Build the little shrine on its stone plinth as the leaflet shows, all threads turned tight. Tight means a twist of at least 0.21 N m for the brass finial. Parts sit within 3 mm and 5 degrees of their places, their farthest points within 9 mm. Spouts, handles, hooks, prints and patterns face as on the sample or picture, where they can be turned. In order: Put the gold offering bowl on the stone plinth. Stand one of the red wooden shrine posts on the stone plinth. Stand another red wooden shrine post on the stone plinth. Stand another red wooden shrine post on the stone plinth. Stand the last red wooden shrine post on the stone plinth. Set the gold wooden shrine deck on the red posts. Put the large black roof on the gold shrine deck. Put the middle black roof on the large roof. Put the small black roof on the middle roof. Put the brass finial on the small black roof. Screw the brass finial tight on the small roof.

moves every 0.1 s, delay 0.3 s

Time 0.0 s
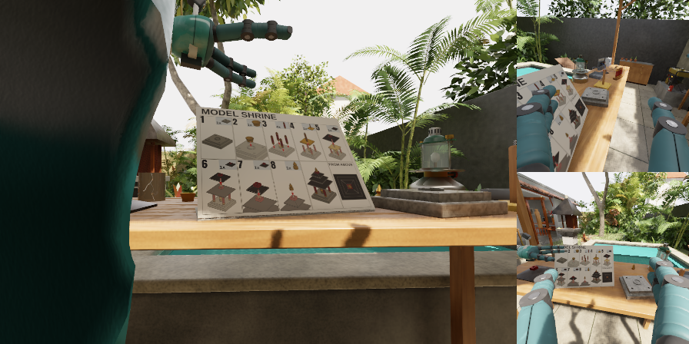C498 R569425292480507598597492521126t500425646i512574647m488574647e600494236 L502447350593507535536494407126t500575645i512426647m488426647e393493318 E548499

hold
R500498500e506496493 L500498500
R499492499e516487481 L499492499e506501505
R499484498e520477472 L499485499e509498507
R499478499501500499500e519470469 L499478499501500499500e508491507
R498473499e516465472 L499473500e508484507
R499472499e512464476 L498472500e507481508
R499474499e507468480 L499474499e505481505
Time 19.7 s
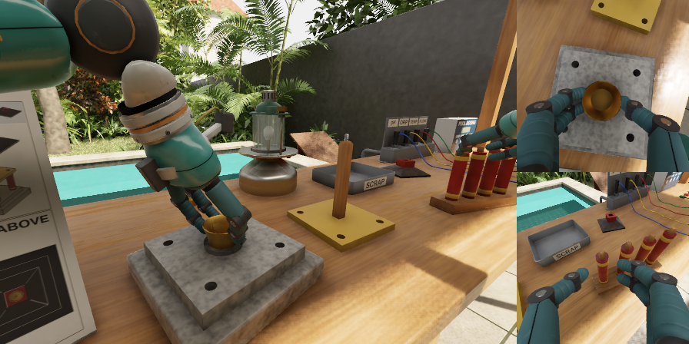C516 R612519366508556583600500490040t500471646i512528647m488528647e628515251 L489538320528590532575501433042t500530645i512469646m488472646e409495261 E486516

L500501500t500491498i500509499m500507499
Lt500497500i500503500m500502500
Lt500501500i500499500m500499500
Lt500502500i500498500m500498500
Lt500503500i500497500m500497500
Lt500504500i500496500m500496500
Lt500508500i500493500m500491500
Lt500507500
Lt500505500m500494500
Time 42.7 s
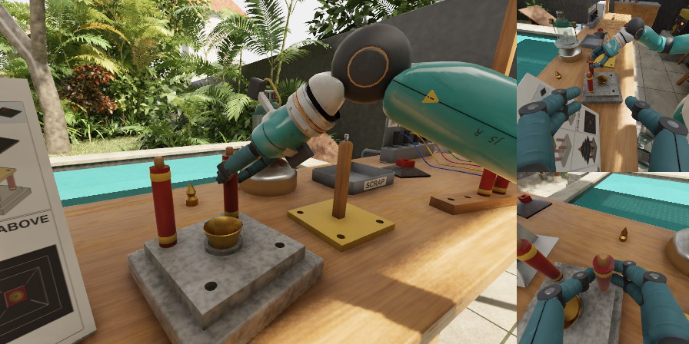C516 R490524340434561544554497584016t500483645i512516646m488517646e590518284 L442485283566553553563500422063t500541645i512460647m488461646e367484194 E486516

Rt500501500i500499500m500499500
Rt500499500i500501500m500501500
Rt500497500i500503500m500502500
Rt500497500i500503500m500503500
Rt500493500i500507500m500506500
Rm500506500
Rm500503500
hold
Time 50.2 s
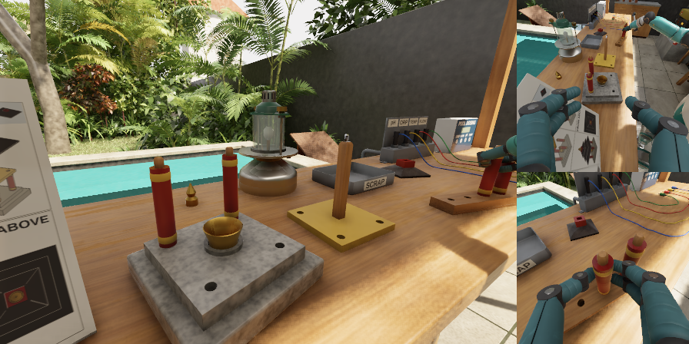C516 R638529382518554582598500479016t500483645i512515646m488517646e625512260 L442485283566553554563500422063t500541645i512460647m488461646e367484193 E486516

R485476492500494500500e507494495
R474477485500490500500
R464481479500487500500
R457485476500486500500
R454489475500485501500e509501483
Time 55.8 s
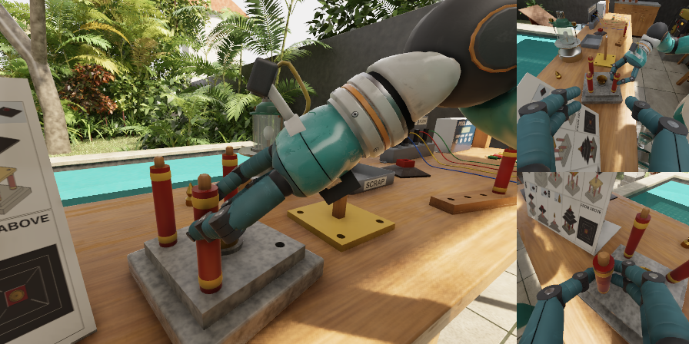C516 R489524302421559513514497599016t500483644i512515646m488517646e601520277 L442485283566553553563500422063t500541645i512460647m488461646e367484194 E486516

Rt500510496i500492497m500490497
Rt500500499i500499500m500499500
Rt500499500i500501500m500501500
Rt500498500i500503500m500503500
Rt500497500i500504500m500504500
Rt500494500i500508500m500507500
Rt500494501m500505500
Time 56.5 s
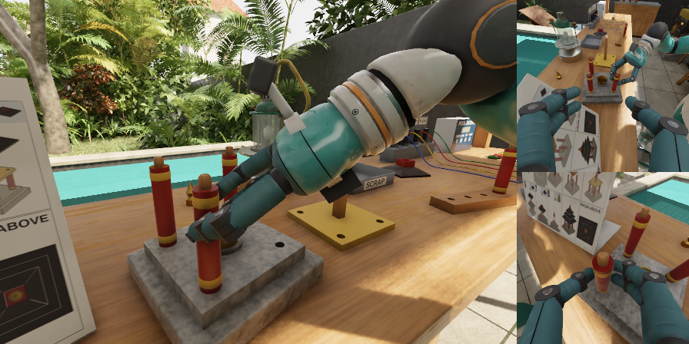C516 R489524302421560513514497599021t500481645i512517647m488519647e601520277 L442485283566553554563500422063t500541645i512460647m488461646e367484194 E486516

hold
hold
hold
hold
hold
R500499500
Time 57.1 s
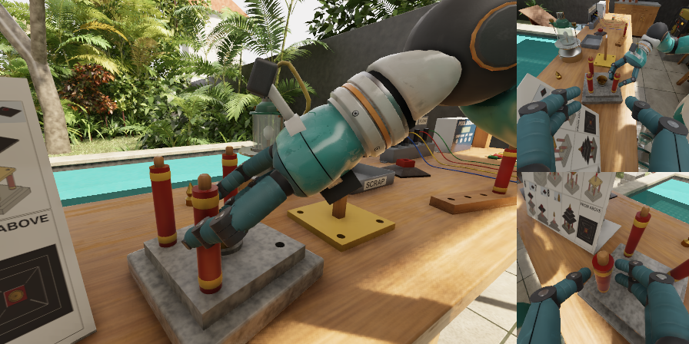C516 R489524302421560513514497599034t500474646i512525647m488525647e601520276 L442485283566553554563500422063t500541645i512460647m488461646e367484193 E486516

R502497500
R507491499
R512486499500501500500t500497500i500503500m500503500
R519481500500503500500
R527480503500505500500
R537482508500509500500
R544486513500513501500e534488477
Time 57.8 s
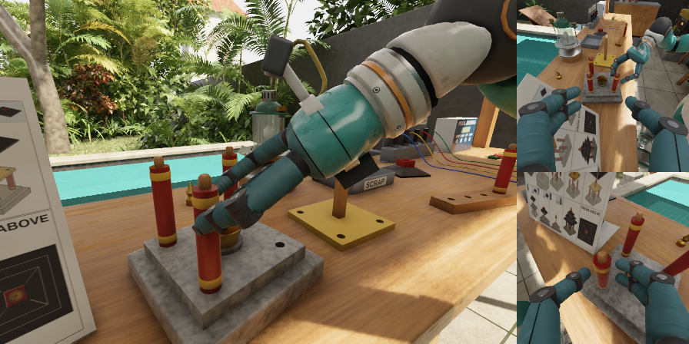C516 R494518302421560515516497599038t500472646i512527647m488527647e605517276 L442485283566553554563500422063t500541645i512460647m488461646e367484193 E486516

R548491517500514501500e535490471
R550494520501515501500e534489468
R551496521501516500500e532489466
R551497522501516500500
R550498522501516501500
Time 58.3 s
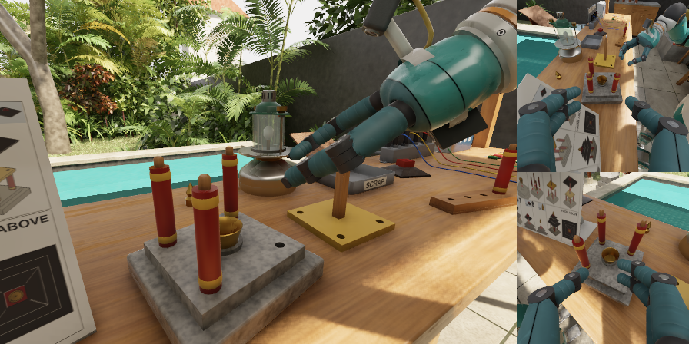C516 R520511311427558535541497591040t500471646i512528647m488528647e623510264 L442485283566553553563500422063t500541645i512460647m488461646e367484193 E486516

R550499523501516501500
R551499524501516500500
R550500523500516500500
R550501523500517500500
R549500523501516501500e504505481
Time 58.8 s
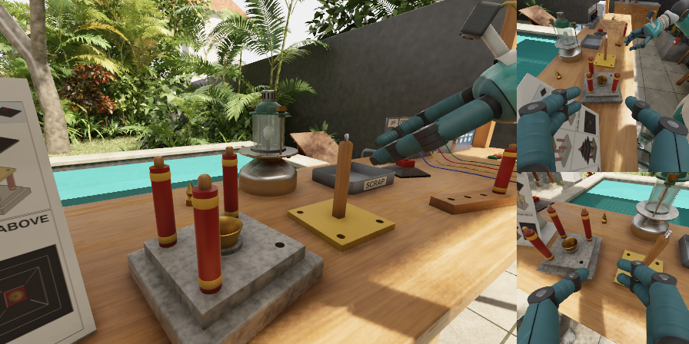C516 R548510323439557556566496575040t500471646i512528647m488528647e635506246 L442485283566553554563500422063t500541645i512460647m488461646e367484193 E486516

R549501524501516501500e502506485
R550502525501517500500e501504489
R549501524501517500500
R549501524501516500500
R549503524501516500500
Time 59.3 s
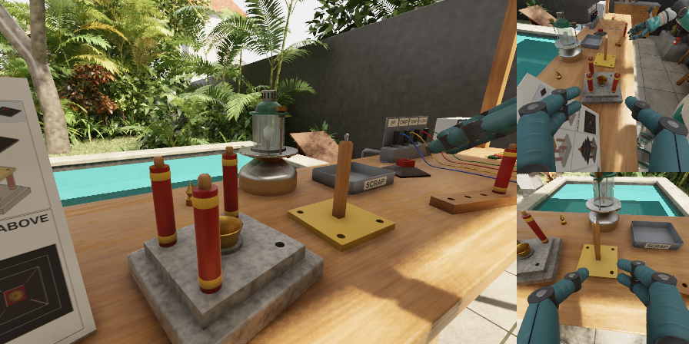C516 R573510335456556570584497555040t500471646i512528647m488528647e637507237 L442485283566553553563500422063t500541645i512460647m488461646e367484194 E486516

R549503525501516500500
R548502525501516501500
R548502525501516501500
R549503526501517500500
R548504526500516500500e495503513
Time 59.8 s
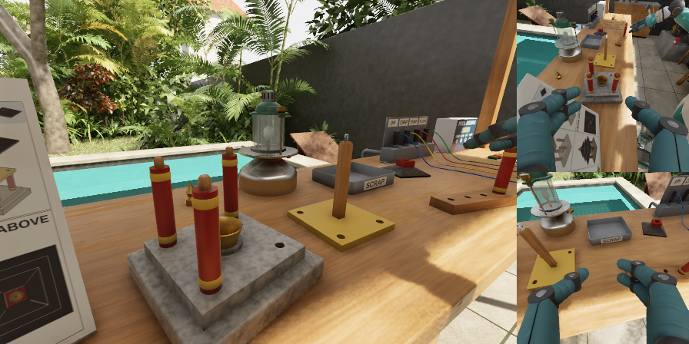C516 R603511350480554582597498525040t500471646i512528647m488528647e637507236 L442485283566553554563500422063t500541645i512460647m488461646e367484193 E486516

R549505527500516501500
R548507527501516501500
R546507527501517500500
R545508527501517500500
R541509527501515500500
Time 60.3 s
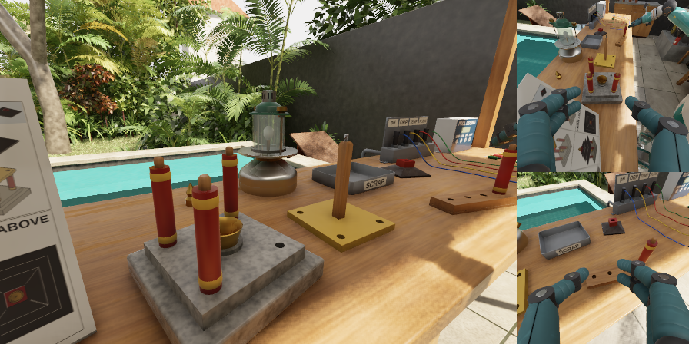C516 R629514364504553584600499496040t500471646i512528647m488528647e635508243 L442485283566553554563500422063t500541645i512460647m488461646e367484193 E486516

R535511525501513500500e487502525
R522509517501509500500e489503519
R512506510500505500500e493502511
hold
R501501501500501500500
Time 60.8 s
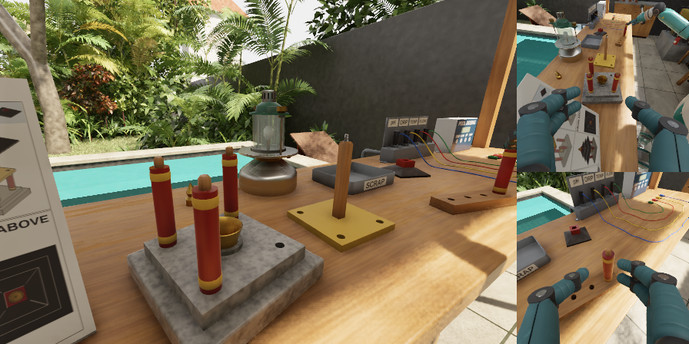C516 R647519376521553582597500475040t500471646i512528647m488528647e630508255 L442485283566553554563500422063t500541645i512460647m488461646e367484193 E486516

hold
hold
hold
R500501502
R500503503
R501508507
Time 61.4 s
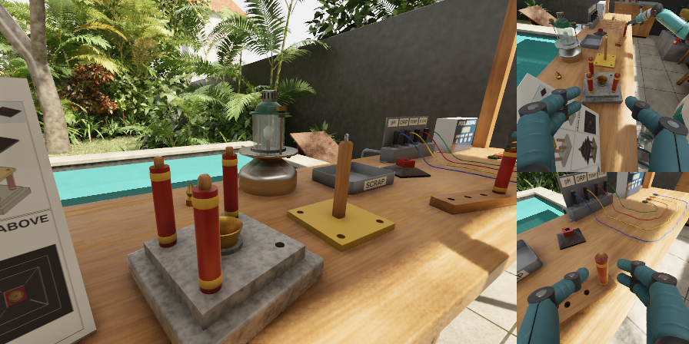C516 R648519377523553582596500472040t500471646i512528647m488528647e629508257 L442485283566553554563500422063t500541645i512460647m488461646e367484193 E486516

R502513511t500503500i500497500m500497500
R503516515t500504499i500497499
R504518515t500502500i500497500
R503515512t500504499i500497499m500497499
R502512509t500500501i500499500m500499500
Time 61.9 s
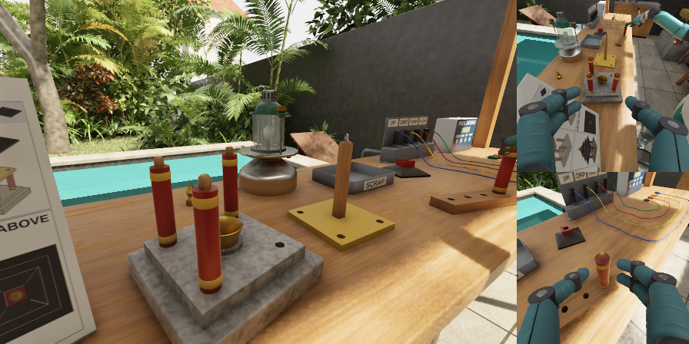C516 R649524381523553582596500472036t500473645i512526647m488526647e626508261 L442485283566553554563500422063t500541645i512460647m488461646e367484193 E486516

R502506505t500499500
R501503502
hold
hold
Rt500504500i500496500m500496500
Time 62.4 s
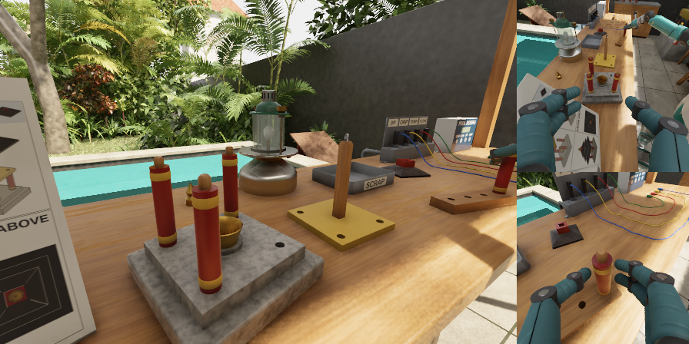C516 R650530386523553582596500472034t500474645i512525646m488525646e623509265 L442485283566553554563500422063t500541645i512460647m488461646e367484193 E486516

Rt500512500i500489500m500488500
Ri500489500m500488500
Rt500502500i500499500m500498500
Rt500508496i500496498m500494497
Rt500516492i500489495m500488494
Rt500521490i500484494m500483493
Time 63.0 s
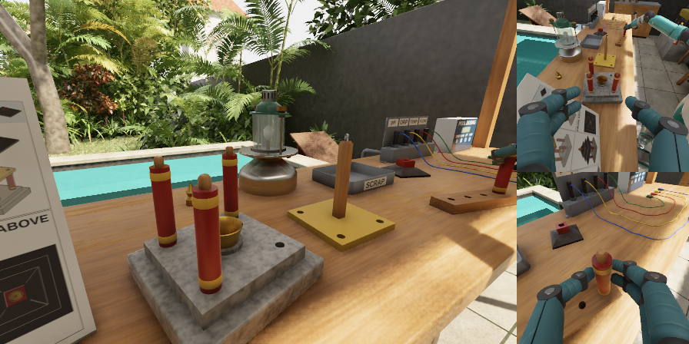C516 R650529386523553582596500472020t500481646i512517647m488518647e623509265 L442485283566553554563500422063t500541645i512460647m488461646e367484193 E486516

Rt500519491i500485494
Rt500520491i500484494m500483493
R500500501
hold
R500500500
hold
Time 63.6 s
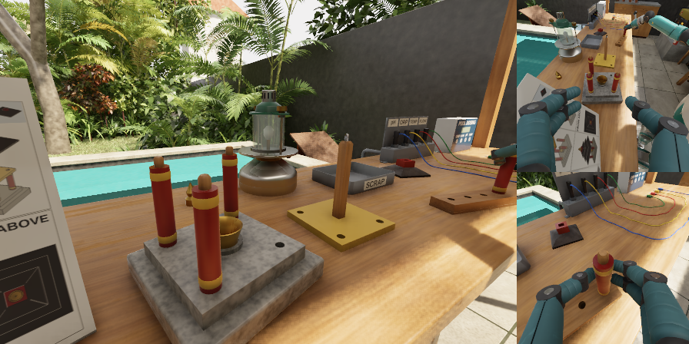C516 R650530386523553582596500472017t500483644i512517646m488517646e623509265 L442485283566553554563500422063t500541645i512460647m488461646e367484193 E486516

R500499500
R500497500
R500492500
R499487499500499500500
R492480497500497500500
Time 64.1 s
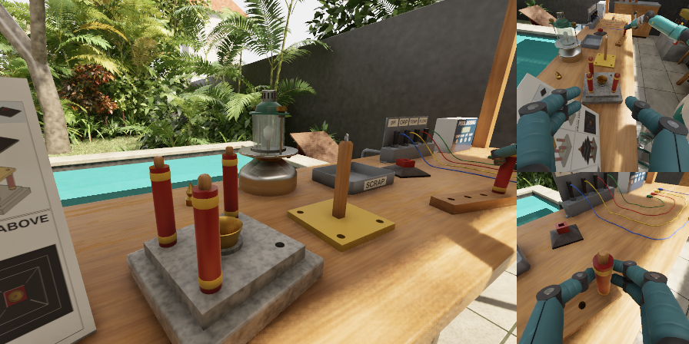C516 R650529386523553582596500472017t500483644i512516646m488517646e623508265 L442485283566553554563500422063t500541645i512460647m488461646e367484193 E486516

R484476493500495500500
R473476487500491500500e510500486
R463480482500488500500
R456486478500486500500
R453488477500485500500
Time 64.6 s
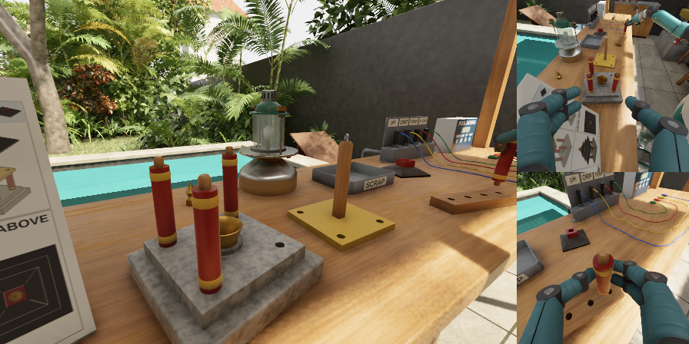C516 R644519383517553583598500480017t500483644i512516646m488517646e627506261 L442485283566553554563500422063t500541645i512460647m488461646e367484193 E486516

R451492477500485500500
R451493477500485500500e505504485
R451495477500485500500e503505487
R451495477500485501500e503503490
R450496477499485500500e503502492
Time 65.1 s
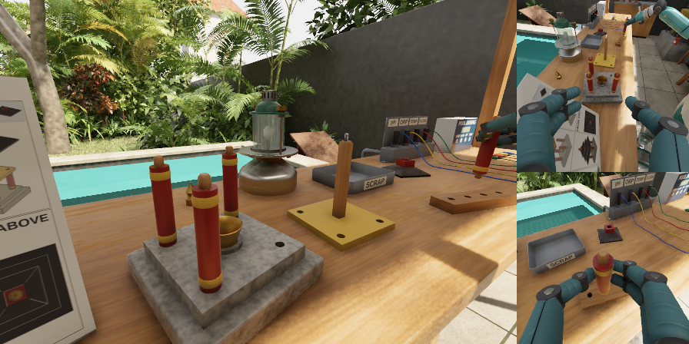C516 R615512369493552585600499509017t500483644i512516646m488517646e632508251 L442485283566553554563500422063t500541645i512460647m488461646e367484194 E486516

R450496477500484500500
R451496477500484500500
R451497478500485501500
R450497478500485501500
R451498478500485500500e497503504
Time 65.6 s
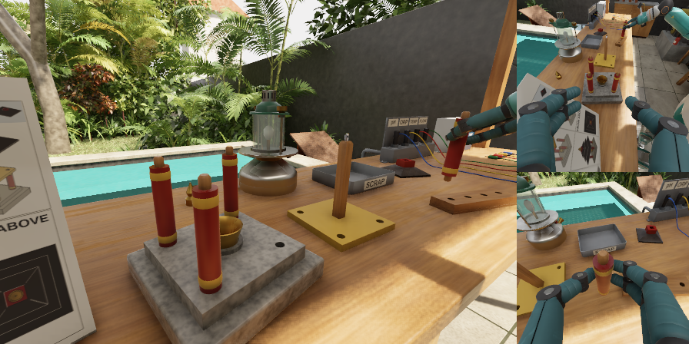C516 R588510357470552580593499536017t500483644i512516646m488517646e633509247 L442485283566553554563500422063t500541645i512460647m488461646e367484194 E486516

R451498477500485500500e495503507
R451499477499485500500e495503509
R451499478499485500500
R450500478500485500500
R450500478500485501500
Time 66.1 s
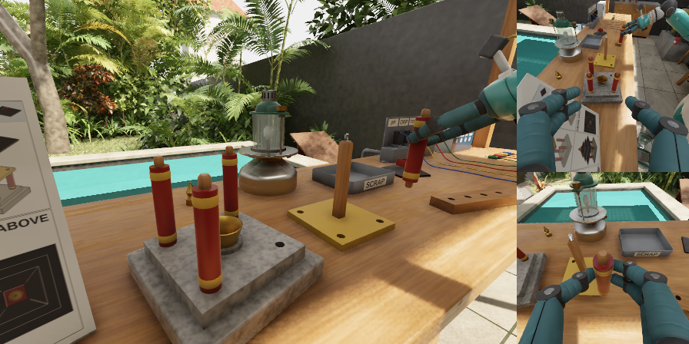C516 R561509344450553568580499560017t500483644i512516646m488517646e632510249 L442485283566553554563500422063t500541645i512460647m488461646e367484194 E486516

R450501477500485501500
R451502477500485500500
R452503478500485500500e482508520
R450505478500485500500e478510521
R451507479500485500500e477510520
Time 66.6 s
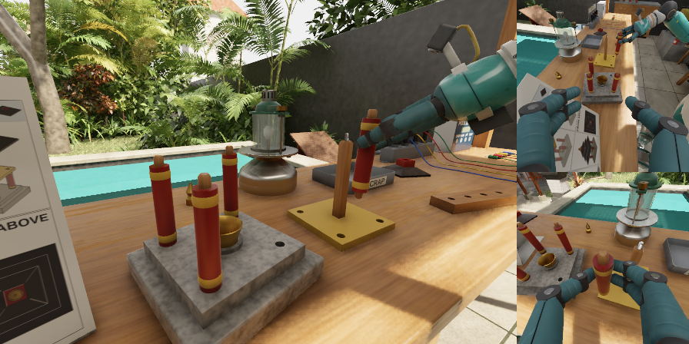C516 R536509333435553554563499577017t500483644i512516646m488517646e626511258 L442485283566553554563500422063t500541645i512460647m488461646e367484194 E486516

R457510481500487500500
R465513484499489500500
R477510489500492500500
R488506495500495500500
R496503498
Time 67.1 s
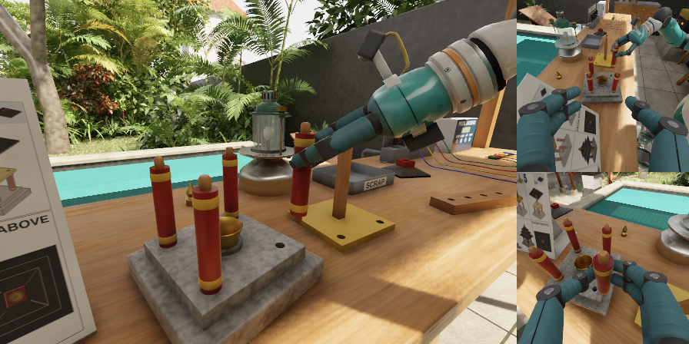C516 R512515322423553536542499591017t500483644i512516646m488517646e615517267 L442485283566553553563500422063t500541645i512460647m488461646e367484193 E486516

hold
R500500500
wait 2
R500501500
R500502500
R500504499
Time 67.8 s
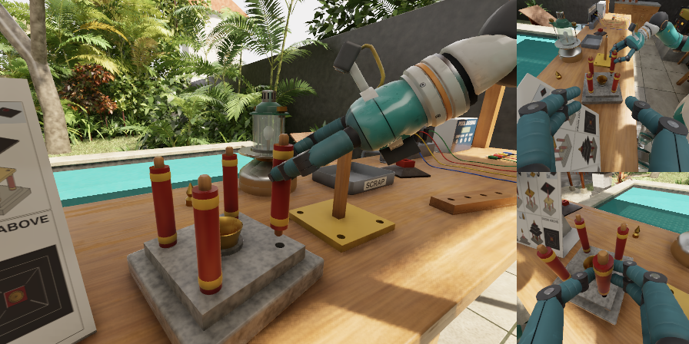C516 R509516321422553533538499592017t500483644i512516646m488517646e613518268 L442485283566553554563500422063t500541645i512460647m488461646e367484193 E486516

R500507499501500499500
R500509499
R500510500501500499500
R500510500
R500510500
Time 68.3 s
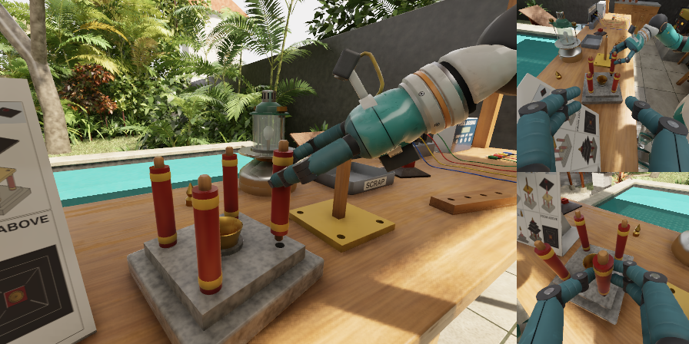C516 R509519320422554533538498592017t500483644i512516646m488517646e614519267 L442485283566553554563500422063t500541645i512460647m488461646e367484193 E486516

R501511500
R501512500
R500513500
R500512500t500519492
hold
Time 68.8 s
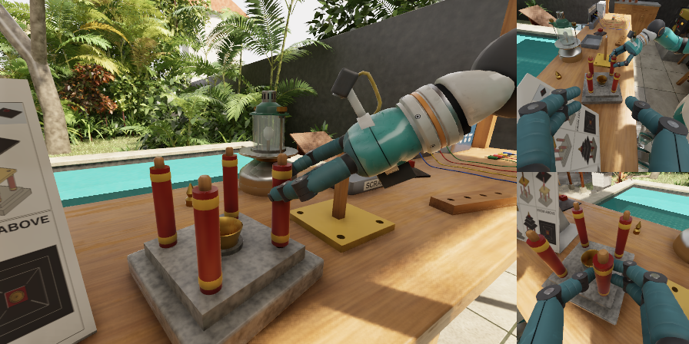C516 R509523321422553534538497592017t500483644i512516646m488517646e614521265 L442485283566553554563500422063t500541645i512460647m488461646e367484194 E486516

R501507500
R500505500
R500502500
R500501500
R500501500
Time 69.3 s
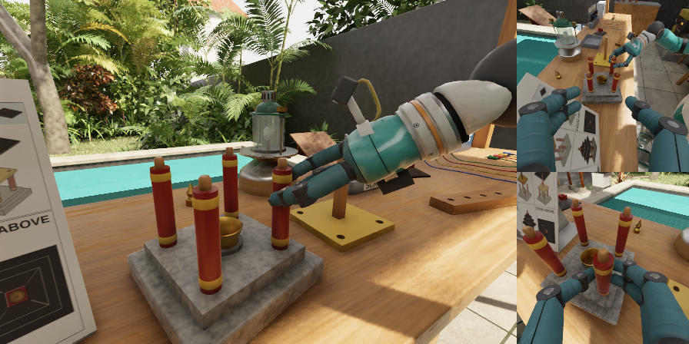C516 R509524321422553534538497592017t500483644i512516646m488517646e614521265 L442485283566553553563500422063t500541645i512460647m488461646e367484194 E486516

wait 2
Rt500515495i500488496m500487496
Rt500505499i500496499m500496499
Rt500499500i500501500m500501500
R500501500t500498500i500502500m500502500
Rt500497500i500503500m500503500
Rt500496500i500504500m500504500
Rt500494500i500506500m500505500
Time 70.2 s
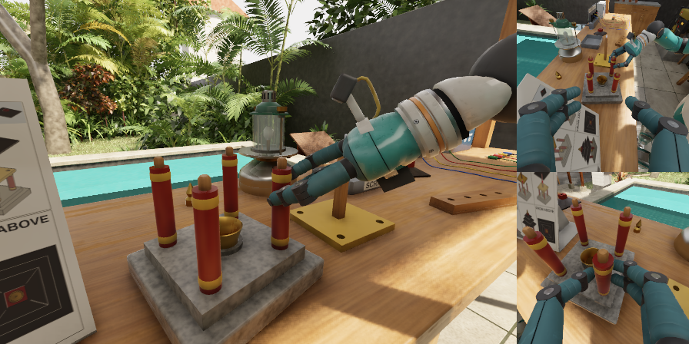C516 R509524320423554533538497592023t500480645i512519646m488519646e614521265 L442485283566553554563500422063t500541645i512460647m488461646e367484193 E486516

hold
Rm500503500
hold
Ri500501500
hold
hold
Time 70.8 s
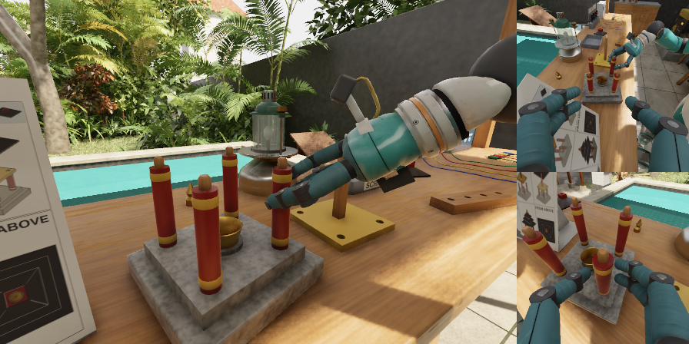C516 R509524320423554534538497592034t500474645i512525646m488525646e614521265 L442485283566553554563500422063t500541645i512460647m488461646e367484193 E486516

R501499499
R502497499
R506493497
R510488496t500499500i500501500m500501500
R515483497499502500500
R520479499499505500500
R526478504499509499500
R531479511499513499500e514488494
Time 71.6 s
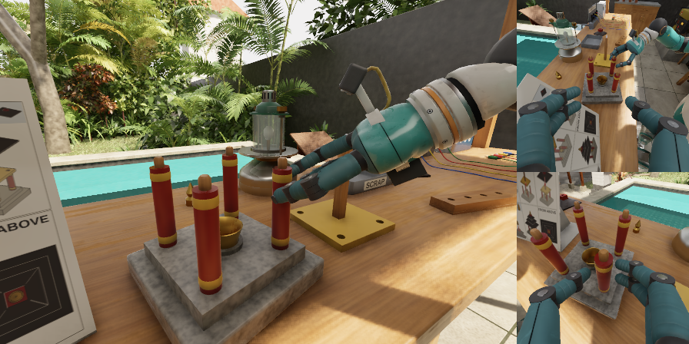C516 R513519319423554534539497592036t500473645i512526646m488526646e617517264 L442485283566553554563500422063t500541645i512460647m488461646e367484193 E486516

R533483520499516499500
R535488526498518499500
R534492531498518499500
R532496534498518499500
R529500537499518499500
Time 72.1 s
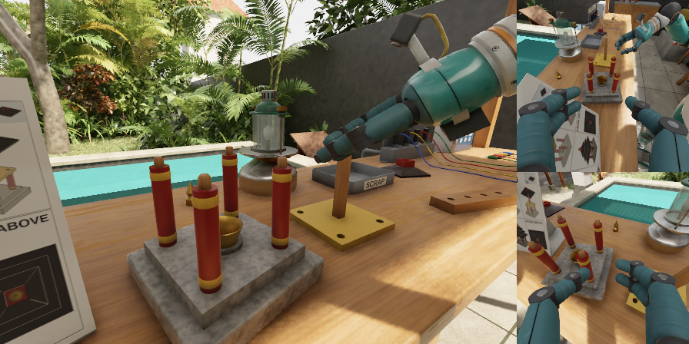C516 R528509325433556549558499582036t500473645i512526646m488526646e624510262 L442485283566553554563500422063t500541645i512460647m488461646e367484194 E486516

R526505537499518499500
R519510533499516499500
R512511527499513499500
R506509517499509499500
R502505509500505499500
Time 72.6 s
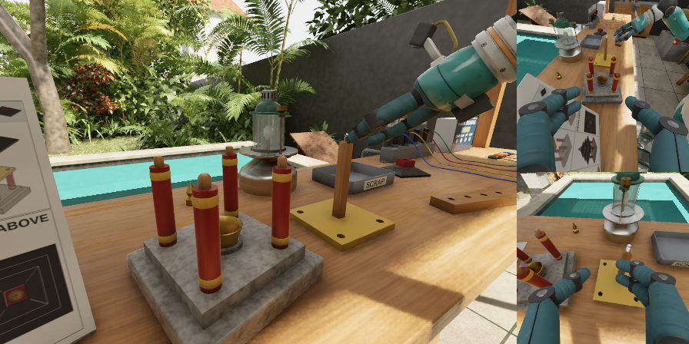C516 R545510346454559567582500557036t500473645i512526646m488526646e624509264 L442485283566553554563500422063t500541645i512460647m488461646e367484194 E486516

R501503503500502500500
hold
hold
hold
hold
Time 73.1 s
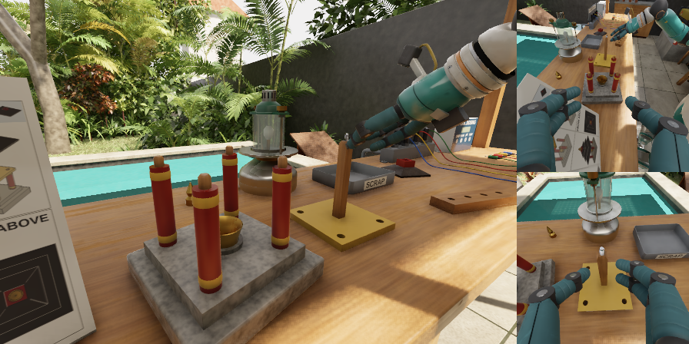C516 R547512351461559570587500549036t500473645i512526646m488526646e621510266 L442485283566553554563500422063t500541645i512460647m488461646e367484194 E486516

R499501501
R498503502
R496508506
R495514509t500504500i500496500m500497500e491510503
R493517512t500503500i500498500m500498500e489512503
R492519513t500510497i500492498m500493498
R494516511t500502500i500499500m500499500
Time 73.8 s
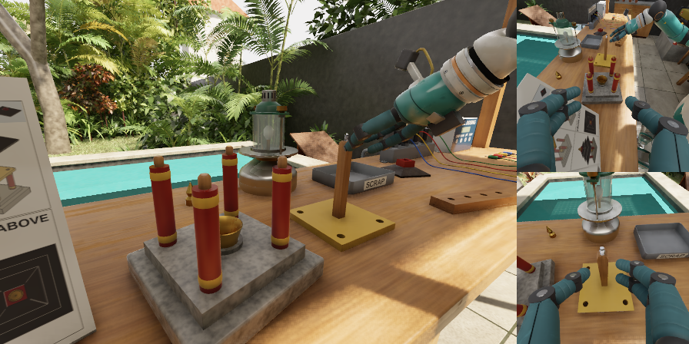C516 R546515353461560570587500549036t500473645i512526646m488526646e619512267 L442485283566553554563500422063t500541645i512460647m488461646e367484194 E486516

R496513507t500507498i500494499m500495499
R498507504t500497502i500501501m500501501
R499503502
hold
hold
